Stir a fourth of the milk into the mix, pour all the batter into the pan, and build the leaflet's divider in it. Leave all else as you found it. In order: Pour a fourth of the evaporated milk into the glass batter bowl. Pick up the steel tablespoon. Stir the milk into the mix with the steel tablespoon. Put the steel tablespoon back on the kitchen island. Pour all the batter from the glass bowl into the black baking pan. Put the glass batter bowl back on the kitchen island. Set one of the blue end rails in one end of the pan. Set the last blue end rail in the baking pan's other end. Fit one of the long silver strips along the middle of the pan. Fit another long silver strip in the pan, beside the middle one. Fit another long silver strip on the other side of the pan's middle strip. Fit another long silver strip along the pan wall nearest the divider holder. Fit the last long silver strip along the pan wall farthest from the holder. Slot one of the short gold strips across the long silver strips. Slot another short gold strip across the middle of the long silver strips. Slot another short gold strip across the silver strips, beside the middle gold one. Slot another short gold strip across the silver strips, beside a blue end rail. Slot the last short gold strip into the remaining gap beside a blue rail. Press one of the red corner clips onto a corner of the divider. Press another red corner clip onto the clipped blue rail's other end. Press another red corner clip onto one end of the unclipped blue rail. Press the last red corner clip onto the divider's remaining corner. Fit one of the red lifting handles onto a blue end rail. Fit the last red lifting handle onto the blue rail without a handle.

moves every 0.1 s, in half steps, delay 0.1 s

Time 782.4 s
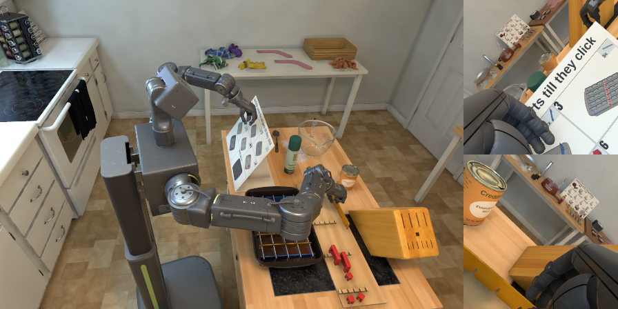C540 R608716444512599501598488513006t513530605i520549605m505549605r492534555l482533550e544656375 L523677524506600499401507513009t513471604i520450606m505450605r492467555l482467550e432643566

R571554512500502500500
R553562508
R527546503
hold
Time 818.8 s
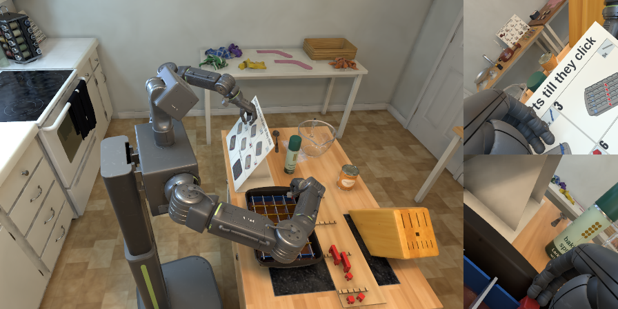C540 R573728464499599515494485599010t513529604i520551605m506552605r492535548l482535543e541677370 L523677524506600499401507513009t513471604i520450606m505450605r492467555l482467550e433643566

Rt499503499i500500501r500500501l500500501
Rt500501499i499500500m500498499
Rt500500499i500500499m499500500r500499500l500500499
Rt500499500i500501500m500501500r500500499l500500499
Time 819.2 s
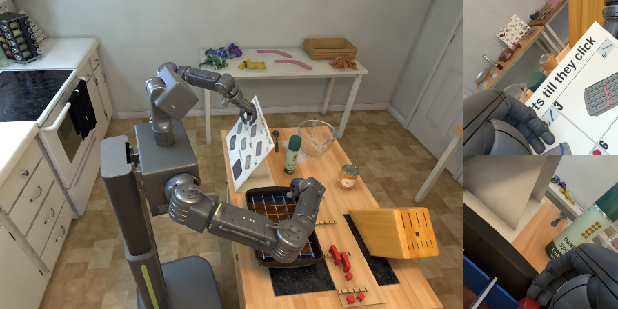C540 R573728464499599515494485599011t513528604i520551605m506552605r492535548l482535543e541677370 L523677524506600499401507513009t513471604i520450606m505450605r492467555l482467550e432643566

Rt500499500i501502500m500502500
Rt500498500i500503500m500503500
Rt500498500i500504500m500503500
Rt500498500i500504500
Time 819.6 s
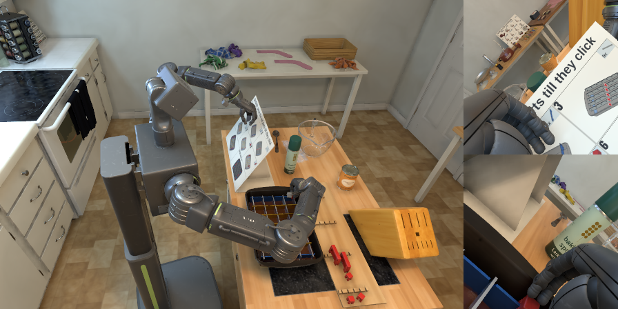C540 R573728464499599515494485599013t513527604i520552604m505554605r492535547l482535543e541677370 L523677524506600499401507513009t513471604i520450606m505450605r492467555l482467550e433643566

R496498498
Ri500499500m500501500
hold
Rt500499500i500499500r500500501l500500501
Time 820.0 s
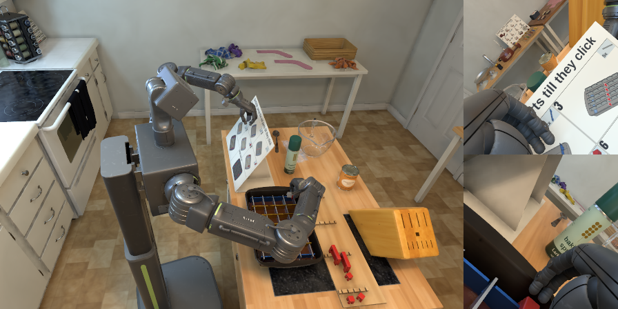C540 R573728464499599515494485599018t512525604i520555604m505556605r492535547l481535543e541677370 L523677524506600499401507513009t513471604i520450606m505450605r492467555l482467550e432643566

Rt500498500i500501500r500500503l500499503
Rt500498501i500502501r500499503l501499505
Rr500499506l500499503
hold
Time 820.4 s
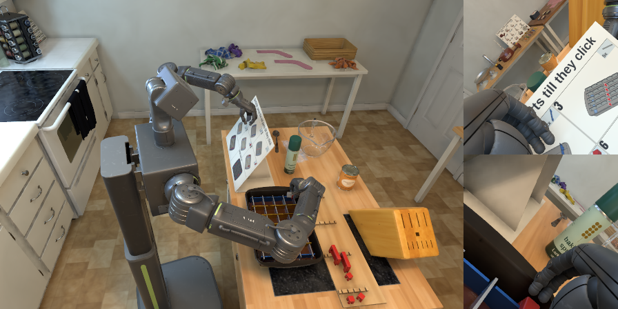C540 R573728464499599515494485599020t512524604i520555605m505557605r492535549l482534545e541677370 L523677524506600499401507513009t513471604i520450606m505450605r492467555l482467550e432643566

R497502497502500501500l500500501
R498504495504502502500
R498504495r500500502
R498502495l500500501
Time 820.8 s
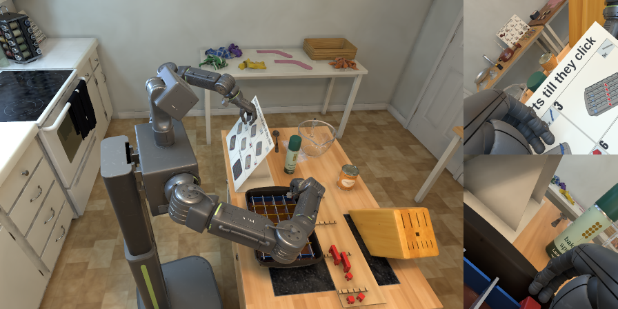C540 R573729464499599516494484599021t512523605i520556605m505557605r492534554l482534547e541677370 L523677524506600499401507513009t513471604i520450606m505450605r492467555l482467550e432643566

R497502497503500499500l500500501
R497502497l501499502
hold
hold
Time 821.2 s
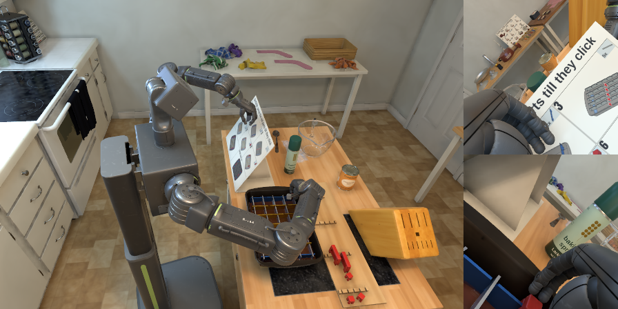C540 R573729463499599517495483598021t512523605i520556605m505557605r492534555l482533548e541678369 L523677524506600499401507513009t513471604i520450606m505450605r492467555l482467550e432643566

Rl500500501
Rt500499500
R496500498
hold
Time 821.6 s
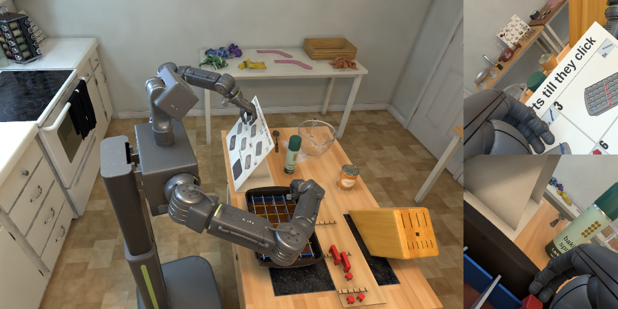C540 R573729463499598517495483598021t512523605i520556606m505557605r492534556l482533550e541678369 L523677524506600499401507513009t513471604i520450606m505450605r492467555l482467550e432643566

hold
Rt501499500
hold
hold
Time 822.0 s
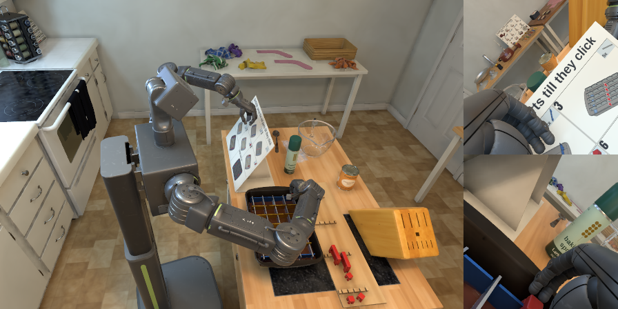C540 R572729463499598517495483598021t512523605i520556606m505557605r492534556l482533550e541678369 L523677524506600499401507513009t513471604i520450606m505450605r492467555l482467550e433643566

Rt501503500m500497500
Rt501506499i500497499m500497499
Rt502519494i499490497m499491497r500500498l500500498
Rt504531485i498483494m499485493
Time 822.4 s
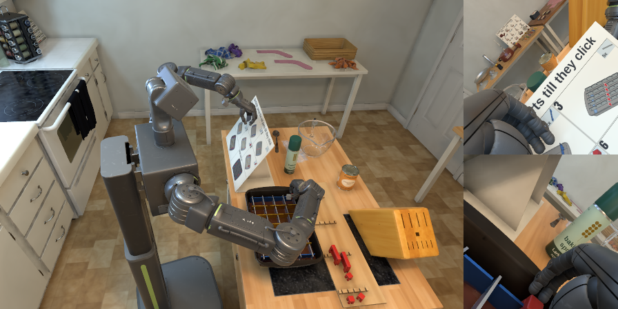C540 R572729463499598517495483598018t513525604i520556605m505555605r492534556l482533550e541678369 L523677524506600499401507513009t513471604i520450606m505450605r492467555l482467550e432643566

Rt504534481i497481493m499483492r500500497l501500498
Rt504532482l501500498
Ri497481493m500483492r499500498
Rt504529485i499482493m500484492r499500498l500500498
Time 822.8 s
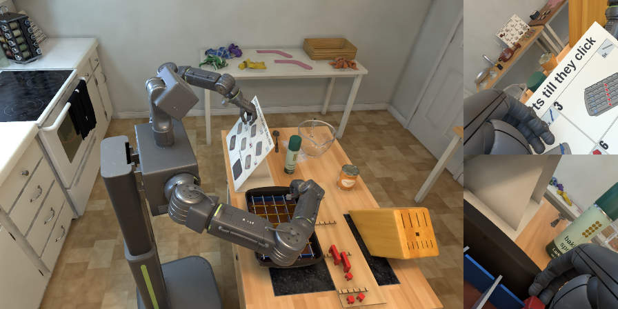C540 R572730463499598517494483598012t513529603i519554605m505554605r492534553l483533548e541678369 L523677524506600499401507513009t513471604i520450606m505450605r492467555l482467550e432643566

Rt504526488i499483494m499485494r500500498l500500498
Rt502522490i499486495m498488495r500500498
Rt501517493i498489496m499491496r500500498l500500498
Rt501513495i499492497m500493497r500500498
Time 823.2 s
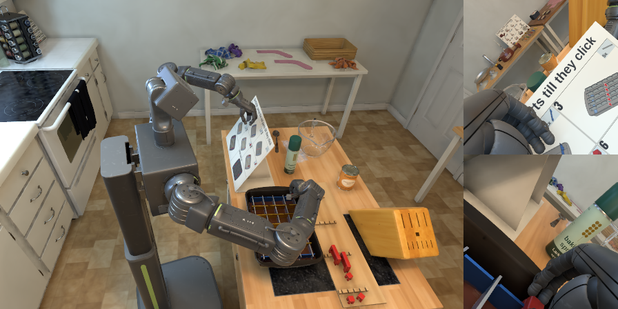C540 R572729463499598517495483598012t513529603i520553605m505554605r492534551l482533546e541678369 L523677524506600499401507513009t513471604i520450606m505450605r492467555l482467550e432643566

Rt501509497i499494498m499495498r500501498l500501498
R498496499t501508498r500501498
R498492499t501512496i499493498
R499490497t502518494i499491498m500492497r500501499l500501499
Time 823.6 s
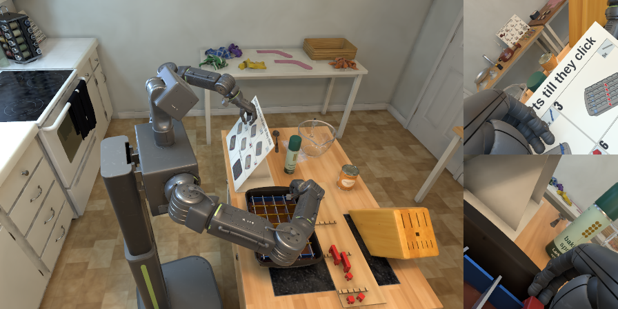C540 R572729463499598517495483598014t513527604i520553605m505553605r492535548l482534543e541678369 L523677524506600499401507513009t513471604i520450606m505450605r492467555l482467550e432643566

Rt502521492i499490497m500491496
Rt502522491i498489496m500490496
Rt502521492i498488496m499489496r499501499l500501500
Rt502519493i498489496m499490496
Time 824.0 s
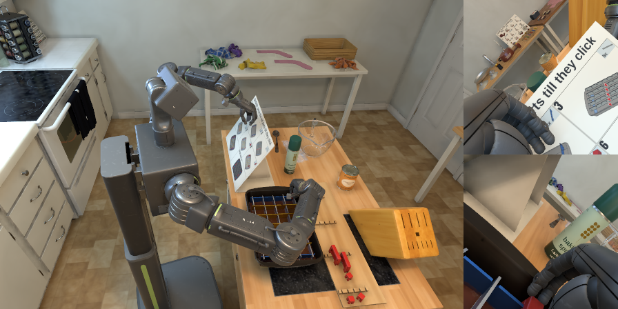C540 R572729463499598517494483598013t513528604i520553605m505553605r492535547l482535543e541678369 L523677524506600499401507513009t513471604i520450606m505450605r492467555l482467550e432643566

Rt502518494m500491497
R496498498t502515495i499492497m500493497
R496502498t501512496i499493498m500494498
R496506498t501510497i499494499m500495498
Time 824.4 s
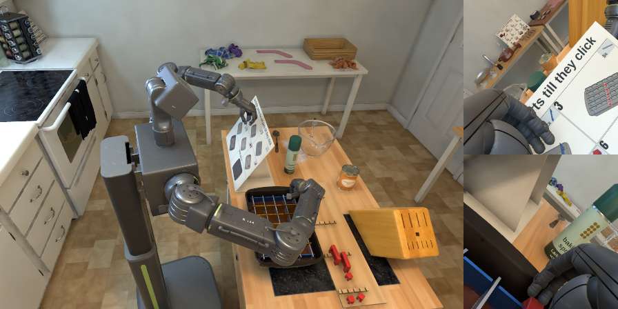C540 R572728463499598517495483598013t513527604i520553605m505553605r491536547l481535543e541678369 L523677524506600499401507513009t513471604i520450606m505450605r492467555l482467550e432643566

Rt501507498i499496499m500497499
Rt501505499i499496499
Rt501504499i499497499m500498499r500500501l501499501
Rr500499502l501499502
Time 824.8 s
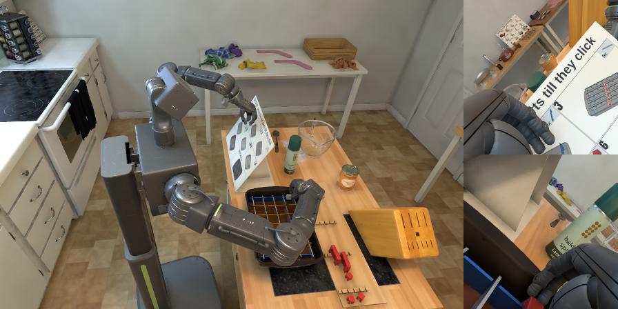C540 R572729463499598517495483598014t513527604i520553605m505553605r491536547l481535543e541678369 L523677524507600499401507513009t513471604i520450606m505450605r492467555l482467550e432643566

hold
Rt501506498
Rt500503500i500498500m500499500
Rt500499500i501500500m500500501r500501499l500500499
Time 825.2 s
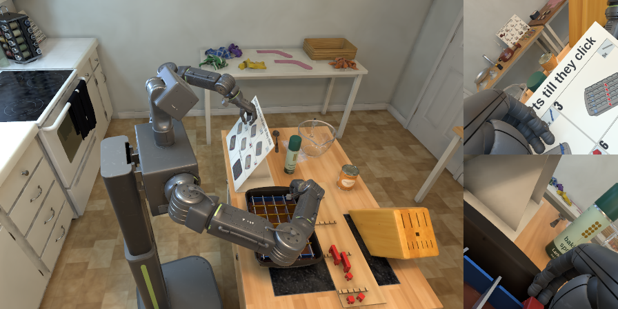C540 R572729463499598517495483598015t513526604i520553605m505554605r491535549l482534544e541678369 L523677524506600499401507513009t513471604i520450606m505450605r492467555l482467550e432643566

Ri500501500m500501500
Rt500498500i500502500m500502500
hold
hold
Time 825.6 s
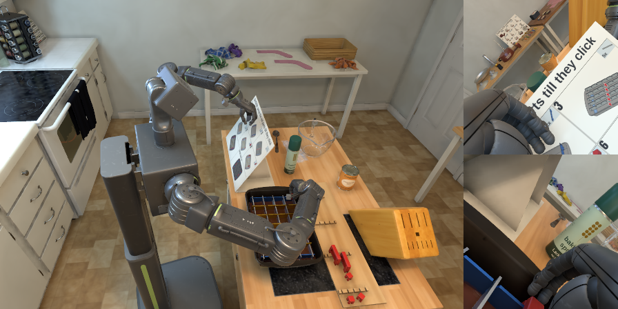C540 R572729463499598517495483598017t513525604i520555606m505555605r491536548l482534544e541678369 L523677524506600499401507513009t513471604i520450606m505450605r492467555l482467550e432643566

Rt500499500
Rm500499500
hold
hold
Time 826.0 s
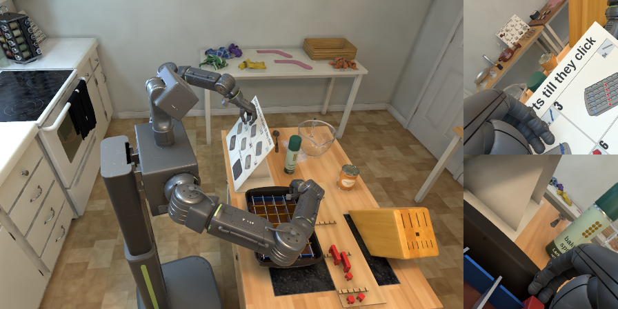C540 R572729463499598517495483598019t513524604i520556606m505556606r491536548l482534543e541678369 L523677524506600499401507513009t513471604i520450606m505450605r492467555l482467550e432643566

R499478497
R501456494499502502500t500498500i500502500m500501500
R509436475497510501500
R518432449495520502500t500498500r500498503l500500502
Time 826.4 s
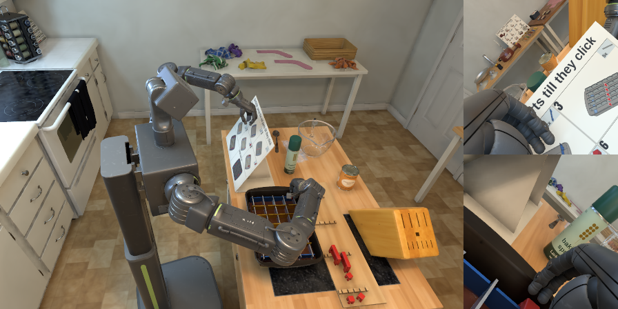C540 R572727463499598517495483598020t513524604i520556606m505555606r491536548l482534543e541677368 L523677524506600499401507513009t513471604i520450606m505450605r492467555l482467550e432643566

R529450421494530504500r500499503l500499503e486458443
R537472398493538506500m500501500r500497504
R541490387490542507500r500498503l501498503
R545498384490544507500r500499503l501499503
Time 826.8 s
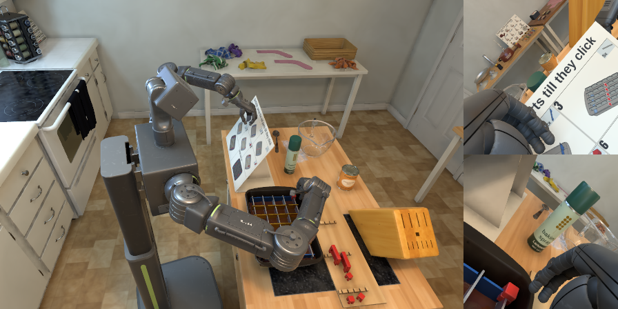C540 R577718452499599514510486598023t512522604i520558606m505557606r491534551l482534546e539670359 L523677524507600499401507513009t513471604i520450606m505450605r492467555l482467550e432643566

R544500386490546507500
R544500386489546506500
R544498386489546506500r500500501l500500501e467480450
R544498386489544506500r500500501l500500501e472478459
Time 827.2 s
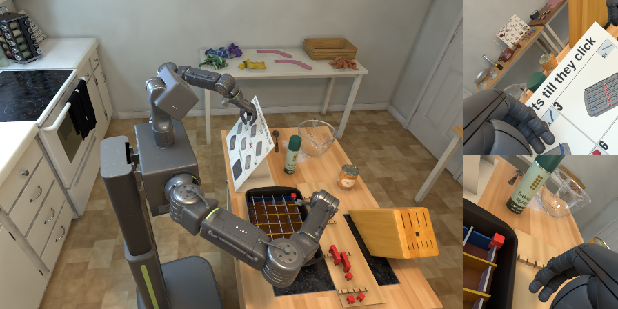C540 R585718432498600509537492593023t512522604i520558606m506557606r491533554l482532549e533667348 L523677524506600499401507513009t513471604i520450606m505450605r492467555l482467550e432643566

R544498386489544504500
R544498386489546504500
R544498386489546504500
R544498386489546506500
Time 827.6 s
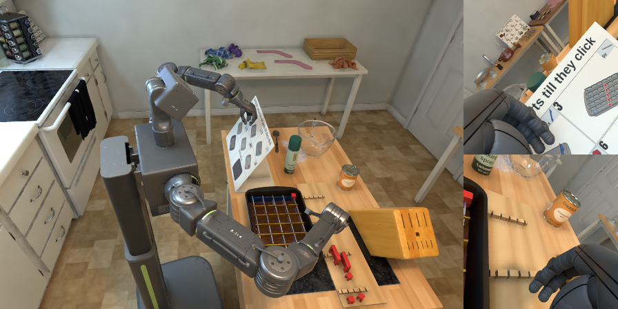C540 R593718412497600503560499580023t512522604i520558606m506557606r491533555l482532550e527664341 L523677524506600499401507513009t513471604i520450606m505450605r492467555l482467550e433643566

R544498386489544506500
R544498386489544506500
R544504386489546504500
R542514392489544504500e497494497
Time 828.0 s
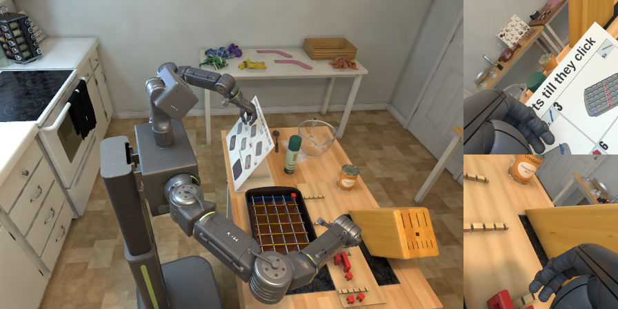C540 R601718392493600499579506560023t512522604i520558606m506557606r491533555l482532550e524663337 L523677524506600499401507513009t513471604i520450606m505450605r492467555l482467550e433643566

R530540417492532503500
R518558449495520502500
R508552477
hold
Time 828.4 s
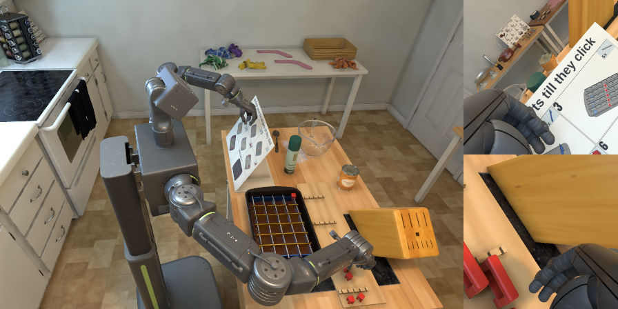C540 R606723376490599496590511542023t512522604i520558606m506557606r491533555l482532550e524664337 L523677524507600499401507513009t513471604i520450606m505450605r492467555l482467550e433643566

hold
hold
hold
hold
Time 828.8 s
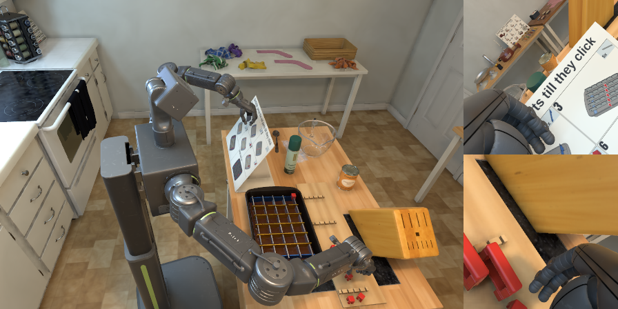C540 R607727376490599496591511541023t512522604i520558606m506557606r491533555l482532550e524665337 L523677524506600499401507513009t513471604i520450606m505450605r492467555l482467550e433643566

hold
R499498502
hold
hold
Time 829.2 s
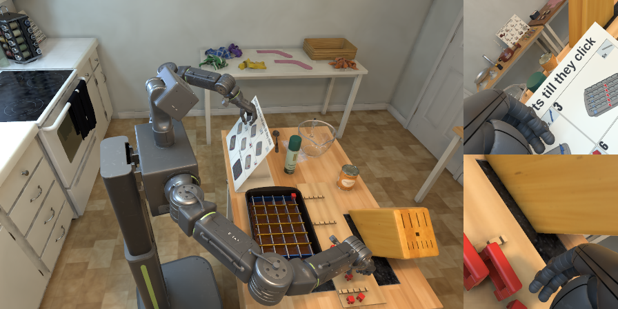C540 R607727376490599496591511541023t512522604i520558606m506557606r491533555l482532550e524665337 L523677524506600499401507513009t513471604i520450606m505450605r492467555l482467550e433643566

R497496501
hold
hold
hold
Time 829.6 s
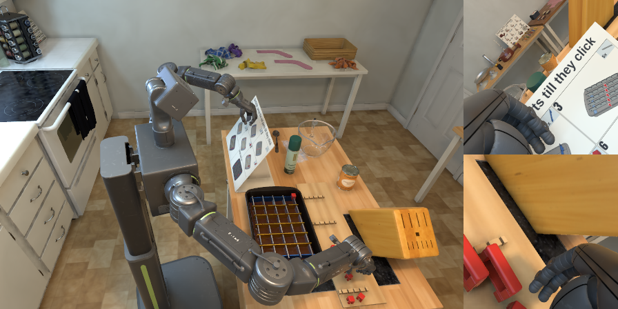C540 R607727376490599496591511541023t512522604i520558606m506557606r491533555l482532550e524665337 L523677524506600499401507513009t513471604i520450606m505450605r492467555l482467550e433643566

R497512501
R497524501500502500500
R497534501
R496536500
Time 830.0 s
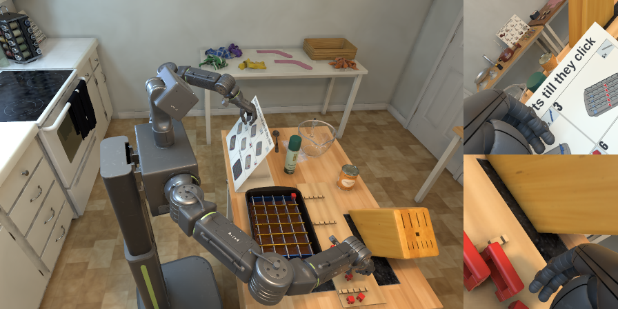C540 R607728376490599496591511540023t512522604i520558606m506557606r491533555l482532550e524666338 L523677524506600499401507513009t513471604i520450606m505450605r492467555l482467550e433643566

R496532500
R498524499
R498516499
hold
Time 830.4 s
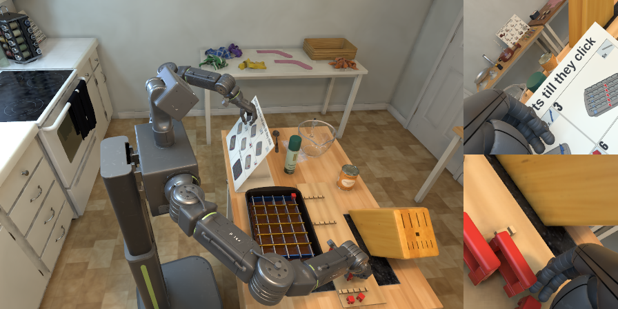C540 R607734376490599496591511540023t512522604i520558606m506557606r491533555l482532550e525667338 L523677524506600499401507513009t513471604i520450606m505450605r492467555l482467550e433643566

R497500501499500497500
hold
hold
R498498499500500500500
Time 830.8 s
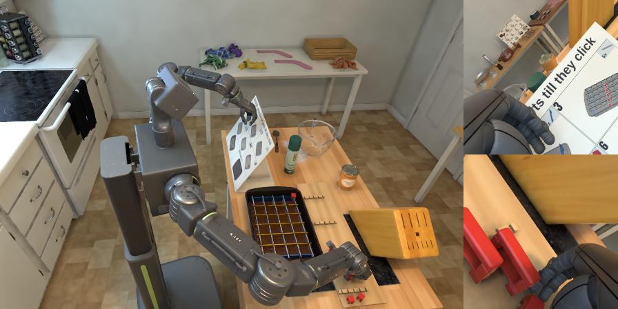C540 R607735376491599495591510540023t512522604i520558606m506557606r491533555l482532550e525668338 L523677524506600499401507513009t513471604i520450606m505450605r492467555l482467550e433643566

Rt500505500i500493500m500494500
hold
hold
Rt501506498i499496498m500497498
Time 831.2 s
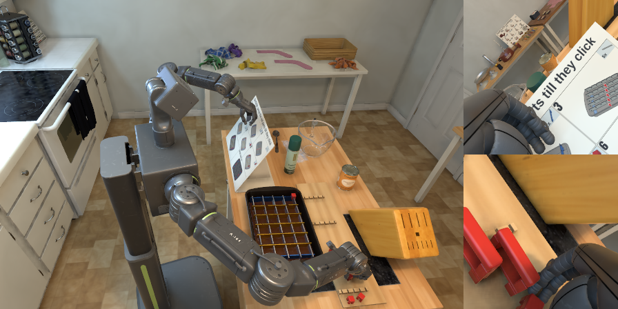C540 R607735376491599495591511540017t513524605i520553606m506554606r491533555l482532550e525668338 L523677524506600499401507513009t513471604i520450606m505450605r492467555l482467550e433643566

Rt502518494i498491497m499492496r500501498l500501499
Rt503525490i498488495m499489494r500500497l501500498
hold
Ri498487495m499489495r500500498l501501498
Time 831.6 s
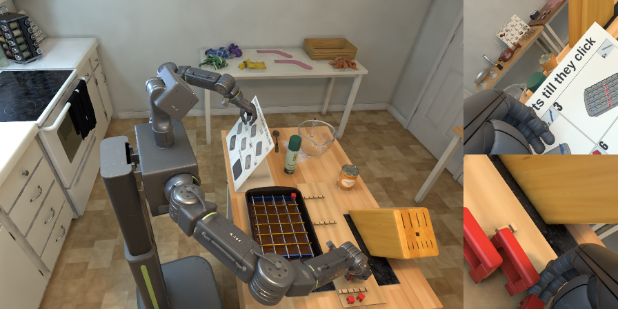C540 R607735376490599495591511540013t513526604i520552606m505552605r491534553l482533549e525668338 L523677524506600499401507513009t513471604i520450606m505450605r492467555l482467550e433643566

Rr500500498l501500498
Rt502522491i498488495r500500498
Rt502521492i498489496m500490496r500500498l500500498
Rt502519493i498490496m501491496r500500498l500500498
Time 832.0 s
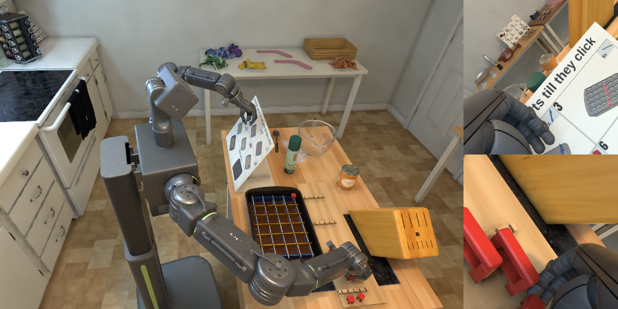C540 R607735376490599495591511540013t513527604i520552605m504552605r492534551l483533546e525668338 L523677524506600499401507513009t513471604i520450606m505450605r492467555l482467550e433643566

R497494501t502518494i498490497m501492497r500500498
R497472501t502517494i499491497r500501498l500501498
R495444502t502516494
R490414509t501515495m499493497
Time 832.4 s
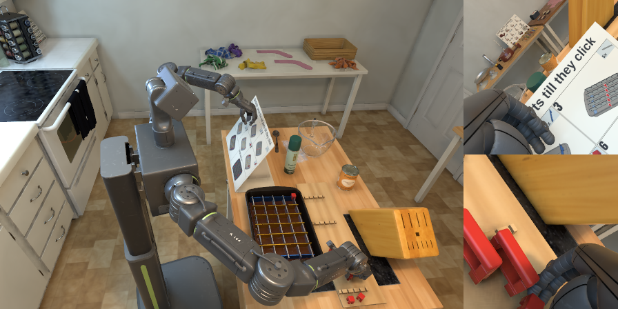C540 R607734376490599495591511540013t512527604i520552605m506552605r492534549l482533544e525668338 L523677524506600499401507513009t513471604i520450606m505450605r492467555l482467550e433643566

R478400519500502500500t501514495i498492497r500501499l500501499
R453422547500506500500
R429456576500510500500t502515494r500501499e487480485
R412484594502512501500t502518494i499490497m499491496r500501499e490486489
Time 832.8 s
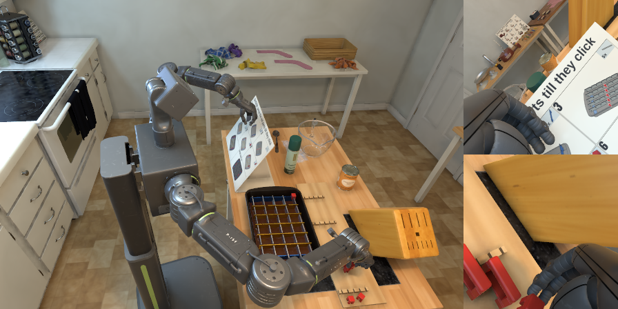C540 R604720379491599496592510539013t512526604i520552605m505552605r492535547l482535543e522663335 L523677524506600499401507513009t513471604i520450606m505450605r492467555l482467550e433643566

R405496600502512501500t503522491i499488496m499489495
R402500603502512501500t503524490i498487495m499488494
R402500603502512501500
R402500603502512501500t503523491m500489495
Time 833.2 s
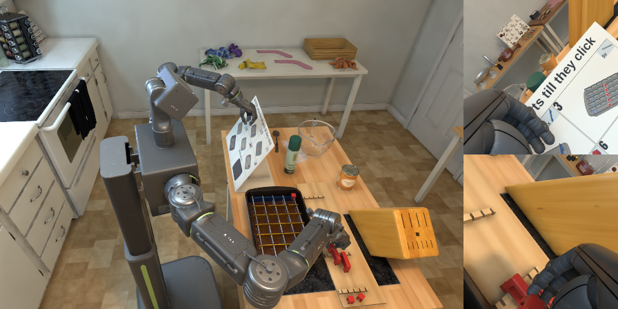C540 R589718396491600497594510532013t512527604i520552605m504552605r492536547l482535543e521662334 L523677524506600499401506513009t513471604i520450606m505450605r492467555l482467550e433643566

R404500604502512501500
R404500604502512501500e543500545
R404500604501512503500t503521492i499489496m500490496e551498558
R402500603501512503500t502520492m500491496e558484572 Le503498499
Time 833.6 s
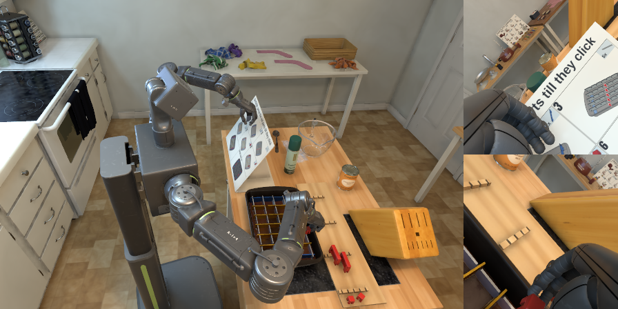C540 R573718414491600498596509525013t512527604i519552605m505552605r492536547l482535543e525662338 L523677524506600499401507513009t513471604i520450606m505450605r492467555l482467550e433643566

R402498603502512501500t502519493i499490497e562468587
R403498601502512501500m500491496e564448607
R405498600502512501500t502518494i498491497e561436623
R405498600500512500500t502517494m500492497e554426644
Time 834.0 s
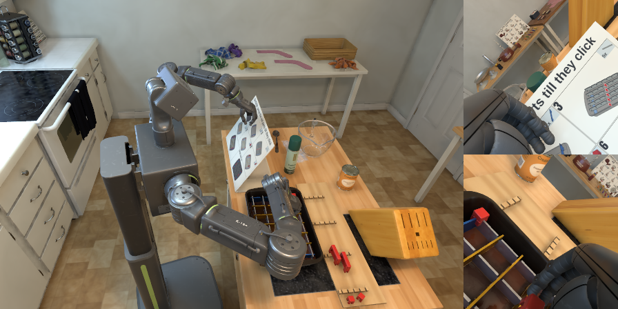C540 R556718432491600500598509518013t512527604i520552605m505552605r492536547l482535543e536658352 L523677524506600499401506512009t513471604i520450606m505450605r492467555l482467550e433643566

R405498600500512500500t502516495e540418667
R403498599500512500500t502515495i499492497m499493497e522418676
R407502596500512500500e503424676
R420518581502510501500e488448659
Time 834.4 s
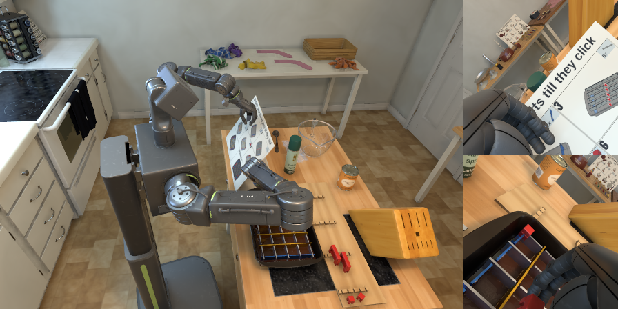C540 R540718449491600500599509511013t512526604i520552605m506552605r492536547l482535543e544645380 L523677524506600499401506512009t513471604i520450606m505450605r492467555l482467550e433642566

R438536560502508501500t502517494i499491497m500492496e480466633
R463544534t503520493i498490497m500490496e483482593
R484542512t503521492i498489496e489498554
R496526500t503522492i498488496m499489496
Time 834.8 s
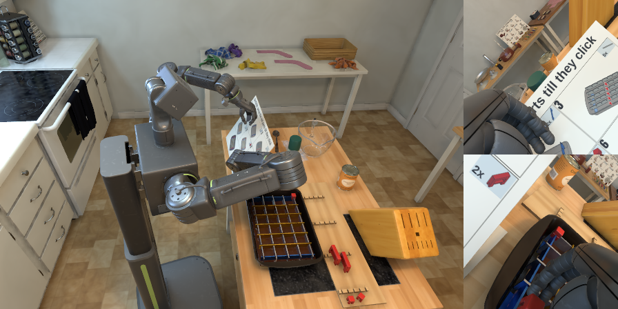C540 R528723462491600501599509505013t512526604i520552605m506552605r492536547l482535543e541637404 L523677524506600499401507512009t513471604i520450606m505450605r492467555l482467550e433643566

Rt503521492m499489495
Rt502520492
Rt502518493i498490496m499490495
R498500499t502517494i498491497m499491496
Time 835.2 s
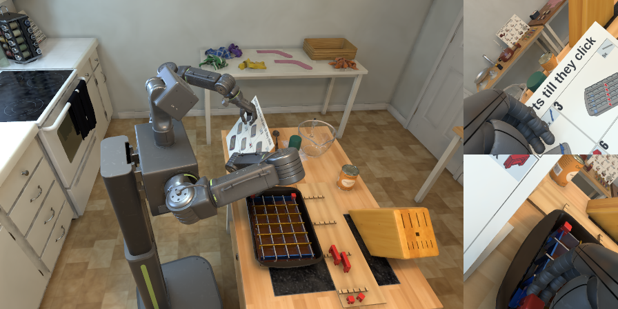C540 R528726462491600501599509505013t512527604i520551605m506552605r492536547l482535543e541638407 L523677524506600499401507513009t513471604i520450606m505450605r492467555l482467550e433643566

Rt502516495m499492497
R499500497500502500500
R499500497498504499500e495490511
R499500497498506499500e490484517
